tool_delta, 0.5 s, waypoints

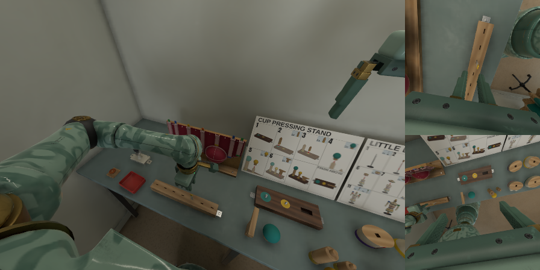R 310 138 199, 0 100 0, 93 0 -37, 110. L -46 495 263, 1 100 1, -38 1 -92, 22. Base. Head 22 42. Camera 637, 0 67 74, 100 0 0

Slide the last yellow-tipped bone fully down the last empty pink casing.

R499500500500500500500 L506511558499499500500 B500500500 E499499
